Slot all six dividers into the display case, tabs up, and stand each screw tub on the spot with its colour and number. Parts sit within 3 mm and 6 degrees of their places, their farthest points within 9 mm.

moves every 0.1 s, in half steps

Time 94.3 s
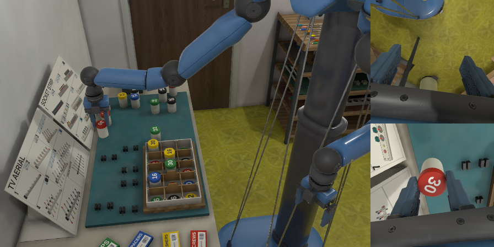C538 R405723536499600500600501507043e486663531 L595733427500600500554500416094e661669470

R547484460500568498500
R561496449500568500500
R572498443500570500500
R578500439500570500500
R578500439500568498500
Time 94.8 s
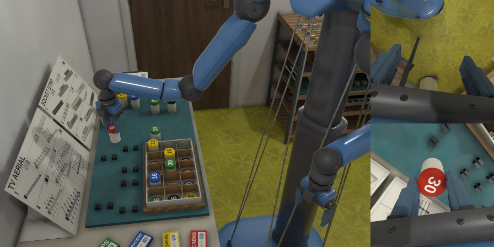C538 R423721522499600501582501443043e502676525 L594733427500600500554500416094e661669470

R576500440500568498500
R575500438500570500500
R575500438500570500500
R575500438498570498500
R576500440498570498500
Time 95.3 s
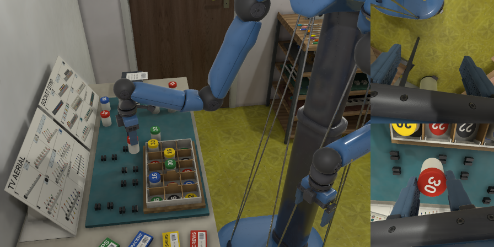C538 R444721505500600500529500404043e519684520 L594733427500600500554500416094e661669470

R576500440500568500500
R575500438500568500500
R573500438498570500500
R573500438496570501500
R573500438496568501500
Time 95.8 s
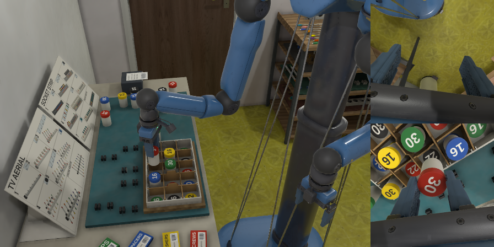C538 R465721488499600500464499407043e535688520 L594733427500600500554500416094e661669470

R568500443496564501500
R561504451498558500500
R544514465500540498500
R525526481501522496500
R509528492501510496500
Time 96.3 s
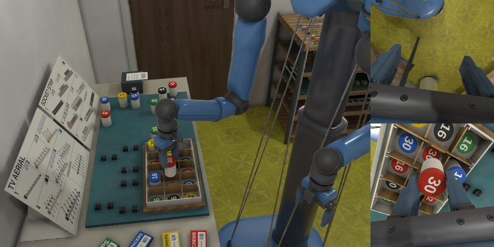C538 R480724477499600500427499432043e542689521 L595733427500600500554500416094e661669470

R502522498500504498500
hold
hold
R500498500
hold
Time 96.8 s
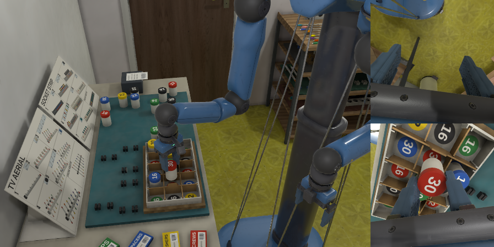C538 R480727476500600500426500433043e543689521 L594733427500600500554500416094e661669471

R500502500
R500512500
R502526500
R502542500
R500554500
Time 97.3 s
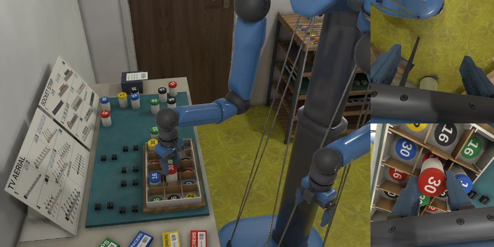C538 R480733476500600500426500433043e544689522 L594733427500600500554500416094e661669471

R500546500
R502532500500500500510
R502518500500500500508
R500506500
hold
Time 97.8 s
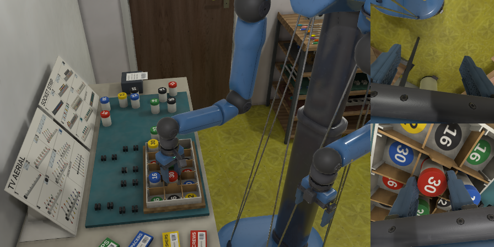C538 R480741476500600500426500433053e545689523 L595733427500600500554500416094e661669471

R500500500
hold
R500500500
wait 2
R500488500
R500476500
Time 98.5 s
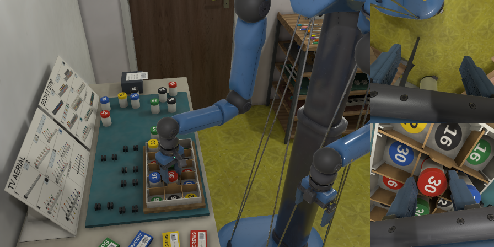C538 R480740476500600500426500433051e544689523 L595733427500600500554500416094e661669471

R500476502
R500482510500500500511
R499492533
R497498558
R497500586
